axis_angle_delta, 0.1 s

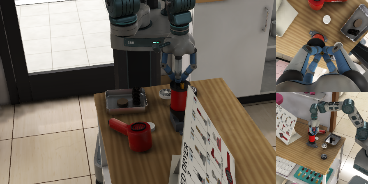R 612 156 183, 0 0 -100, -99 10 0, 9, tips 0 -14 158, 15 0 158, 0 14 158, -14 0 158. Base. Camera 1844 56 901, -84 -2 -53, -1 100 -3

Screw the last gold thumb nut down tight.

position: 0.0 0.0 0.0; gripper: 0.0; thumb: 0.0 1.7 -1.1; index: -2.8 0.0 -1.7; middle: 0.0 -2.6 -1.7; ring: 2.5 0.0 -1.7
base: 0.0 0.0 0.0
